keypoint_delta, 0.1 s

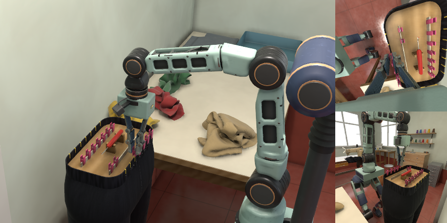R -51 829 1184, 0 100 0, -94 0 34, 11. Base. Camera 1868, 3 51 86, 100 -6 0

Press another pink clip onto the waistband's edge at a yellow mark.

R500506500490500504510500496 B500500500
